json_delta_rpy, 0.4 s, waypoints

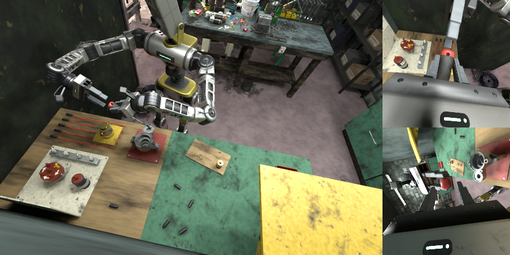R 530 -53 378, -16 89 -44, 14 -42 -90, 50. L 519 0 360, 21 -85 -49, -98 -20 -6, 32. Base. Camera 835 490 996, -52 -19 -83, -47 88 9

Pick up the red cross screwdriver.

{"right": {"position": {"x": -3.1, "y": 14.2, "z": -6.0}, "rotation": {"roll": 0.3, "pitch": -0.5, "yaw": 0.1}}, "left": {"position": {"x": 0.4, "y": 1.2, "z": 0.9}, "rotation": {"roll": 0.1, "pitch": 0.0, "yaw": 0.1}, "grip": 0.20}}
